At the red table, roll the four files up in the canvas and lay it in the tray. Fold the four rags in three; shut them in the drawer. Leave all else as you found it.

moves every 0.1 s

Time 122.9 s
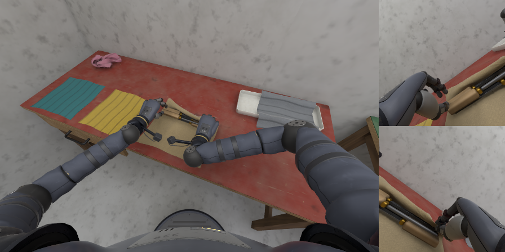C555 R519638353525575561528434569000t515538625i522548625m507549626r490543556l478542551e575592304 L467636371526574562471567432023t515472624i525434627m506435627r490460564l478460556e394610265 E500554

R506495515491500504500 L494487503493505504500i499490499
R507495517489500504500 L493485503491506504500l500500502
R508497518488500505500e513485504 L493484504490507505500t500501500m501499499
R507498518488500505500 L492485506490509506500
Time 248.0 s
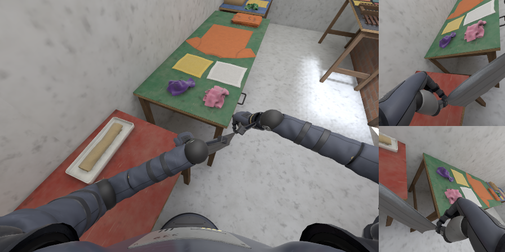C555 R553649350499600502459498591000t514537624i518548625m506545563r490543556l478542551e620586272 L498649325499600502535502406000t513461624i517451625m507455563r490457556l478459551e434624273 E500554

B492501440
R499501500 B493501446
B493500453
B495500462
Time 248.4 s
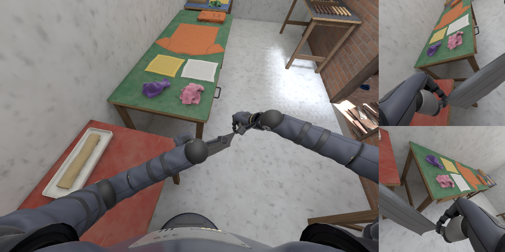C555 R553649350499600502459498591000t514537624i518548625m506545563r490543556l478542551e621586272 L498649325499600502535502406000t513461624i517451625m507455563r490457556l478459551e434624273 E500554

R498501500 L498501500 B496500470
R498501501 B497500479
B498500488
R499500501 B498500497
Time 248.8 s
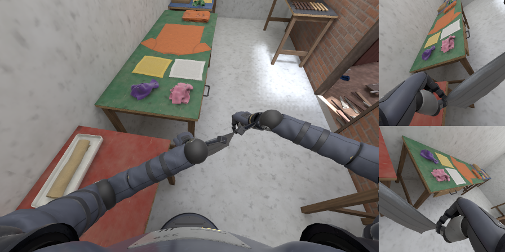C555 R553649350499600502459498591000t514537624i518548625m506545563r490543556l478542551e620586272 L498649325499600502535502406000t513461624i517451625m507455563r490457556l478459551e434624273 E500554

B492500500
L499501500 B481500501
B470500501
B460500501
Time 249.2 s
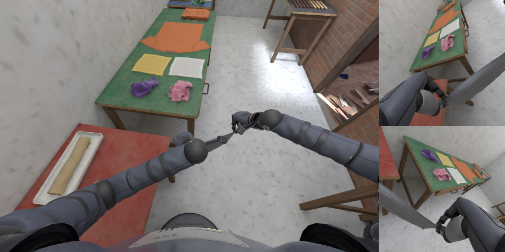C555 R553650349499600501459499591000t514537624i518548625m506545563r490543556l478542551e620586270 L498650324499600501535501406000t513461624i517451625m507455563r490457556l478459551e434624271 E500554

B451500501
B444500501
B440500502
B436500501
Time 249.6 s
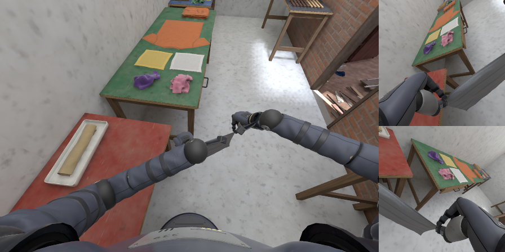C555 R553649350499600502459498591000t514537624i518548625m506545563r490543556l478542551e620586272 L498649325499600502535502406000t513461624i517451625m507455563r490457556l478459551e434624273 E500554

B434500501
B434500501
B436500501
B439500500
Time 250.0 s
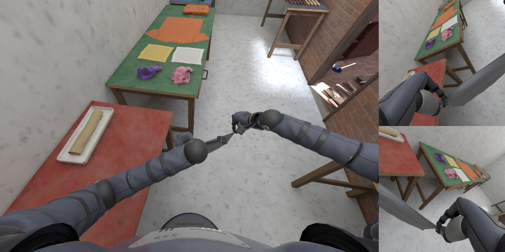C555 R553649350499600502459498591000t514537624i518548625m506545563r490543556l478542551e620586273 L498649325499600502535502406000t513461624i517451625m507455563r490457556l478459551e434624273 E500554

B444500500
B451500500
B460500500
B469500500
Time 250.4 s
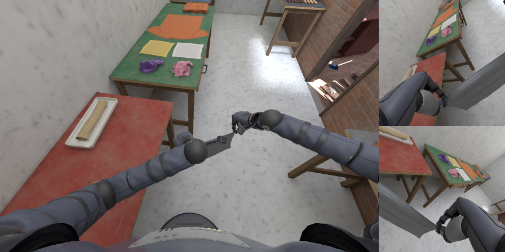C555 R553649350499600502459498591000t514537624i518548625m506545563r490543556l478542551e620586273 L498649325499600502535502406000t513461624i517451625m507455563r490457556l478459551e434624274 E500554

B479500500
R500503503 B490500500
B498500503
B500500510
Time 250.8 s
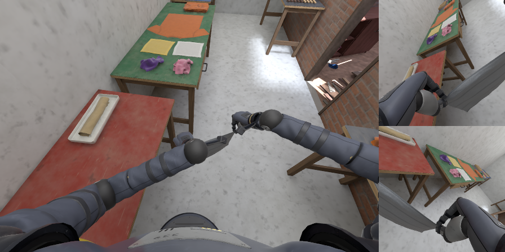C555 R553649350499600502459498591000t514537624i518548625m506545563r490543556l478542551e620586273 L498649325499600502535502406000t513461624i517451625m507455563r490457556l478459551e434624274 E500554

B498500520
B496500529
R498499498 L498500497500499500500 B494500538
B493500546
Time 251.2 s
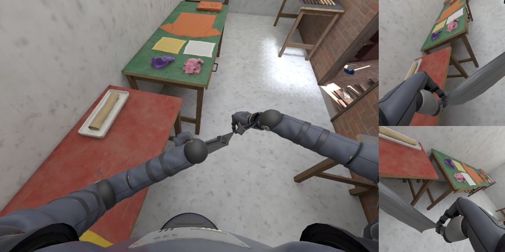C555 R553649350499600502459498591000t514537624i518548625m506545563r490543556l478542551e620586272 L498649325499600502535502406000t513461624i517451625m507455563r490457556l478459551e434624273 E500554

B493500555
R499501501 L499501501 B492499561
Ri507465477 B491499567
R499500500500499500500 B490499571
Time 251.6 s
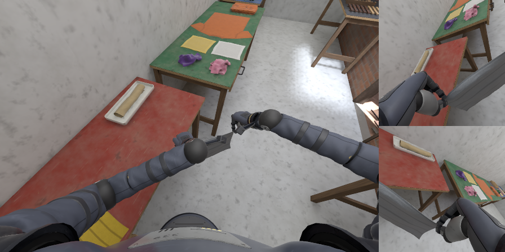C555 R552650350499600502459498591000t514537624i518548625m506545563r490543556l478542551e620586272 L497649325499600501535502406000t513461624i517451625m507455563r490457556l478459551e434624272 E500554

L499500498 B490499575
B490499578
B489499580
R500502500 B489499580
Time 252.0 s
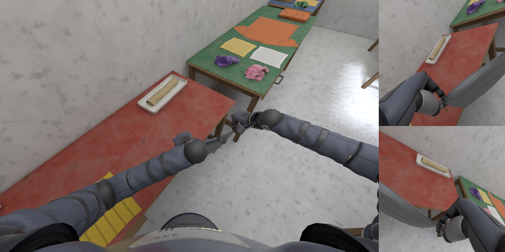C555 R552649350499600502458498591000t514538624i517548625m506545563r490543556l478542551e620586272 L497649325499600502535502406000t513461624i517451625m507455563r490457556l478459551e434624273 E500554

B489499579
B490499578
B490499575
B490499571
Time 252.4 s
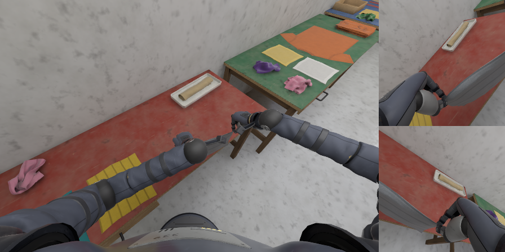C555 R552649350499600502458498591000t514538624i517548625m506545563r490543556l478542551e620586273 L497649325499600502535502406000t513461624i517451625m507455563r490457556l478459551e434624273 E500554

B491499565
B492499559
B493499552
B494499545
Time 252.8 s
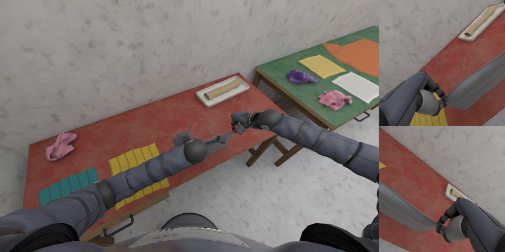C555 R552649350499600502458498591000t514538624i517548625m506545563r490543556l478542551e620586273 L497649325499600502535502406000t514461624i517451625m507455563r490457556l478459551e434624273 E500554

R501501500 B495499537
L501501500 B497499528
R502501499 B498500519
B499500510
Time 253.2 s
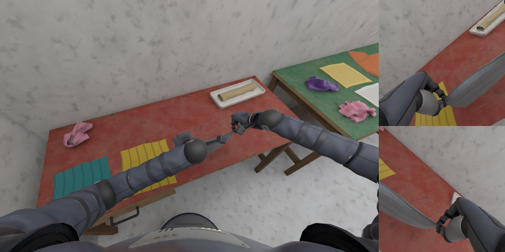C555 R553649350499600502458498591000t514538624i517548625m506545563r490543556l478542551e621586272 L498649325499600502535502406000t514461624i517451625m507455563r490457556l478459551e434624273 E500554

L501501500
hold
hold
R500500500
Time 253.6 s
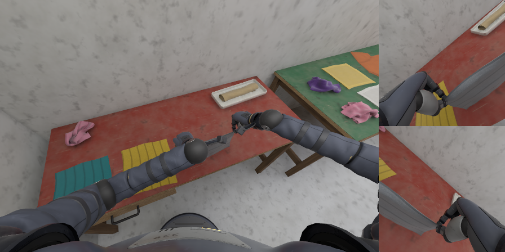C555 R553649350499600502458498591000t514538624i517548625m506545563r490543556l478542551e620586272 L498649325499600502535502406000t514461624i517451625m507455563r490457556l478459551e434624273 E500554

hold
hold
hold
hold
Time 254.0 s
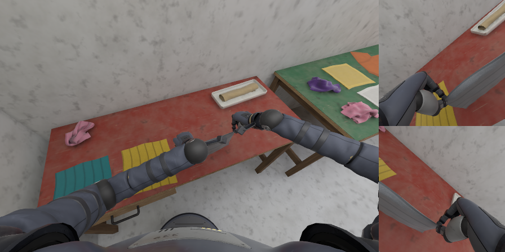C555 R553649350499600502458498591000t514538624i517548625m506545563r490543556l478542551e620586272 L498649325499600502535502406000t514461624i517451625m507455563r490457556l478459551e434624273 E500554

hold
hold
hold
hold
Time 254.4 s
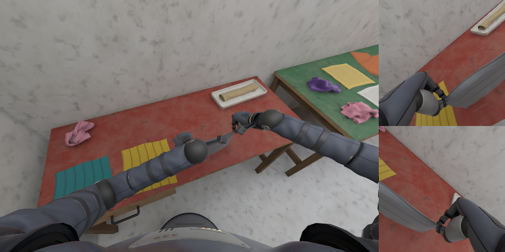C555 R553649350499600502458498591000t514538624i517548625m506545563r490543556l478542551e620586272 L498649325499600502535502406000t514461624i517451625m507455563r490457556l478459551e434624273 E500554

hold
hold
hold
hold
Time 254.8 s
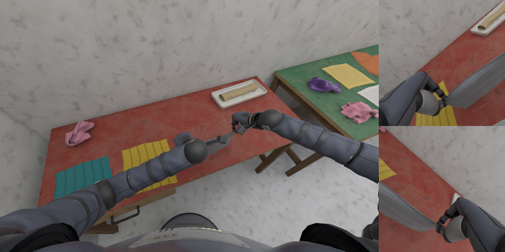C555 R553649350499600502458498591000t514538624i517548625m506545563r490543556l478542551e620586272 L498649325499600502535502406000t514461624i517451625m507455563r490457556l478459551e434624273 E500554

hold
hold
hold
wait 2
R501504497500501500500 L500504499
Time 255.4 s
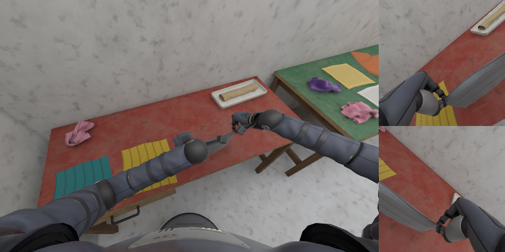C555 R553649350499600502458498591000t514538624i517548625m506545563r490543556l478542551e620586272 L498649325499600502535502406000t514461624i517451625m507455563r490457556l478459551e434624273 E500554

R502507495 L501507498500501500500
R503510493500502500500 L501510497500502500500
R503512491500503500500 L501512497500503500500
R503514491500503500500 L501514497500503500500
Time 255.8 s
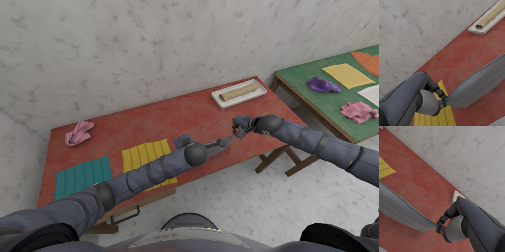C555 R554653347499600502461498592000t514538624i517548625m506545563r490543556l478542551e621587270 L498653324499600501533502405000t514461624i517451625m507455563r490457556l478459551e433625271 E500554

R503514492500503500500 L500514498500502500500
R501513497 L499514501500501500500
R499512502500501499500 L498513505500501499500
R497512507 L497511508
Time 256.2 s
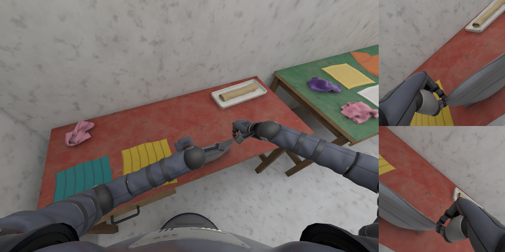C555 R554658346499600502464498593000t514538624i517548625m506545563r490543556l478542551e620590269 L498659325500600502530502405000t514461624i517451625m507455563r490457556l478459551e432625270 E500554

R496511509500501500500 L496510509500500500500
R496510510 L496510510
R497509510 L496510510
R497509509 L496509509
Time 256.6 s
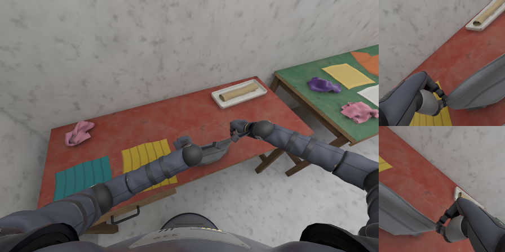C555 R553663350499600502465498594000t514538624i517548625m506545563r490543556l478542551e617593271 L496663329499600501530501405000t514461624i517451625m507455563r490457556l478459551e431625270 E500554

R497510509 L496510509
R496510510 L496510509
R496510510 L496510510e497497505
R496510509 L496510510
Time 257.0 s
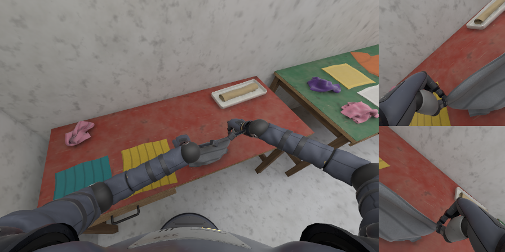C555 R551667354499600502465498594000t514538624i517548625m506545563r490543556l478542551e613595274 L495667333499600501530501405000t514461624i517451625m507455563r490457556l478459551e430624271 E500554

R497510509 L496510509
R496510509 L497510509
R497510509 L496510509
R496511509 L496510509
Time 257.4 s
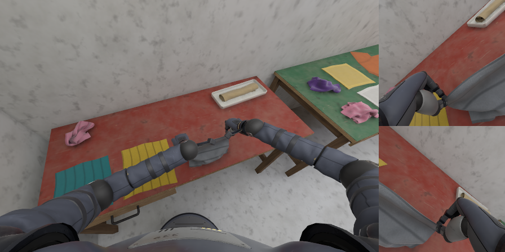C555 R550671358499600502465498594000t514538624i517548625m506545563r490543556l478542551e609598277 L493671337500600501530502405000t514461624i517451625m507455563r490457556l478459551e430624272 E500554

R497511509 L496511509
R496510509 L497510509
R497509509 L497510509
R496510509 L496510509
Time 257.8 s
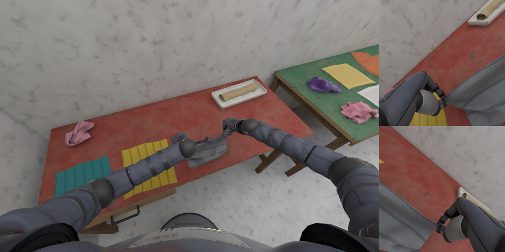C555 R548675362499600502465498594000t514538624i517548625m506545563r490543556l478542551e605600280 L492675341499600501530501405000t514461624i517451625m507455563r490457556l478459551e431623273 E500554

R497510510 L496510509
R496510510 L496510509
R496510509 L497510509
R497509507 L497509508
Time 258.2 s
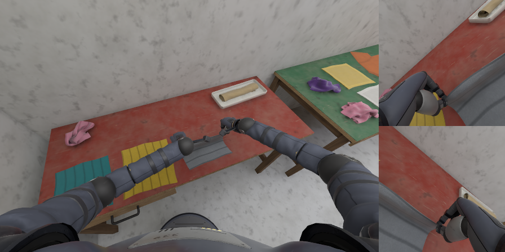C555 R547679366499600502465498594000t514538624i517548625m506545563r490543556l478542551e600601283 L490679345499600501530501405000t514461624i517451625m507455563r490457556l478459551e431623274 E500554

R498507506 L498507506
R499504503 L499504503
hold
hold
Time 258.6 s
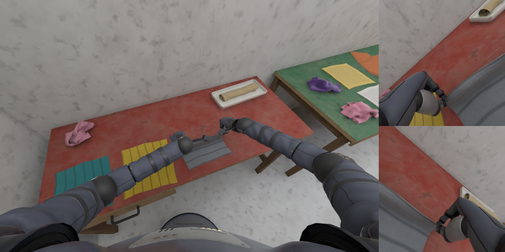C555 R546681368500600502465498594000t514538624i517548625m506545563r490543556l478542551e598602284 L489681347500600501530501405000t514461624i517451625m507455563r490457556l478459551e432623275 E500554

hold
hold
hold
R501501498501500501500 L501501497502500500500
R502502495503500501500 L502501494503500501500
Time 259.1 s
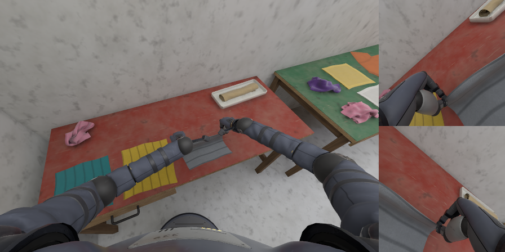C555 R546681368499600502465497594000t514538624i517548625m506545563r490543556l478542551e598602283 L490681346500600503530503405000t514461624i517451625m507455563r490457556l478459551e432623274 E500554

R503502492505500502500 L503502491505500502500
R504503489506500502500 L505502488507500502500
R505503489508500503500 L505503486507500503500e499504492
R504503488508500503500e509507480 L505503486508500503500
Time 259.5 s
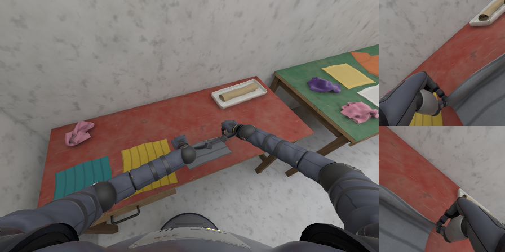C555 R548682364496599512466488593000t514538624i517548625m506545563r490543556l478542551e602605277 L491682342496599511530512405000t514462624i517451625m507455563r490457556l478459551e432624271 E500554

R504504488508500503500 L505504486508500503500
R504504488508500503500 L505505485508500502500
R505506487509500503500 L505505486509500502500
R505506488510500503500 L505506486510500503500
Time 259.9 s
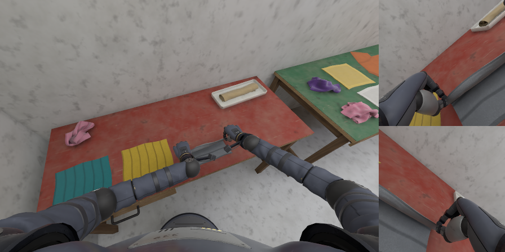C555 R550683359491597524467475591000t514538624i517548625m506545563r490543556l478542551e604610266 L493683336493597524529525408000t514462624i517451625m507455563r490457556l478459551e433627266 E500554

R504508487510499504500 L505508487510500503500
R505509488510499504500 L504509487510500503500
R504510488510500504500 L504509488510500503500
R504510488509501503500 L504510488510500503500
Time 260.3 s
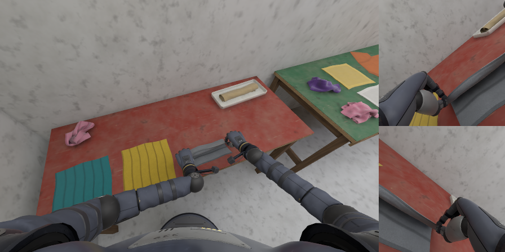C555 R551686355485591538468459586000t514538624i517548625m506545563r490543556l478542551e599619252 L495686331488591539527540413000t514462624i517451625m507455563r490457556l478459551e436629262 E500554

R504511489509500503500 L504511489509500503500
R504512490510500504500 L504511490509500503500
R504513491509500503500 L503513490509500503500
R504513491509500503500 L502513491509499503500
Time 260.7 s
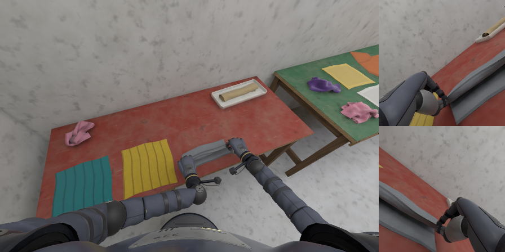C555 R553691350481585550470447579000t514538624i517548625m506545563r490543556l478542551e590626241 L497691327484585551525553419000t514462624i517452625m507455563r490457556l478459551e441630258 E500554

R503512492508500503500 L503512492508500503500
R502512491507500503500 L503511492507500502500
R502509494506500502500 L502509493506500502500
R501507496504501501500 L502506496504500501500
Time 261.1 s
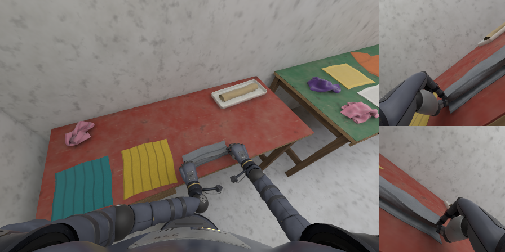C555 R554695347478578559473437573000t514537624i517548625m506545563r490543556l478542551e582629238 L498695324481578560523563426000t514462624i517452625m507455563r490457556l478459551e447631256 E500554

R500504498 L501504498
R500502499501500500500
L499501500
hold
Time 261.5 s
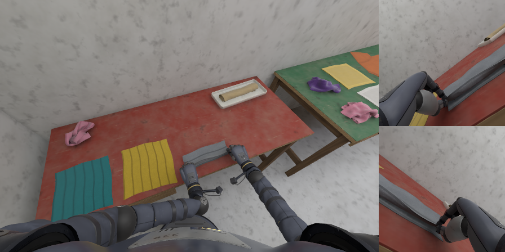C555 R554696347478577560473436572000t514537624i517548624m506545563r490543556l478542551e580630237 L498695324481577561523564427000t514462624i517452625m507455563r490457556l478459551e449631256 E500554

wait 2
R500500500t506535483i507469481m500500501l500500501 Lt506466483i507531481m500500501r500500501
R500499500t504520492i503486492m500499505r500499502l501499503 L500500499t503481492i503514492m500501505r500501504l500501501
R500499499t502501499i499507500m500501507r500498505l501498507 L500499499t501499499i499494500m500499507r500502508l501502506
R500499499t502494500i498515501m500499509r500498509l500498504 L500499499t501506500i498486501m500501509r500501506l501502507
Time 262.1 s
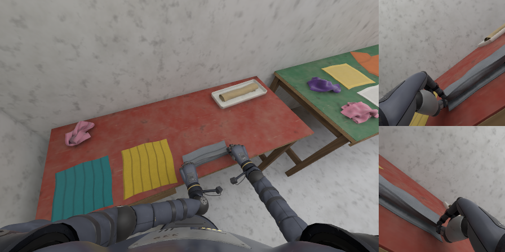C555 R554695347478577560473436572000t513537624i517550625m506545567r490542558l479540554e581629237 L498695324481577561523564427000t513462624i517449625m507456567r490458560l478460553e448631256 E500554

R501499499t503493501i498515501m500499507 L500499499t502507500i498486500m500501507r500501503
Rt502493501l500500502 Lt502507500r500500502l500500504
Rt500497500i500503500r500500502 L500500499t501503500i500497500r500500502l500500502
Rt499500500i500499500 Lr500500502
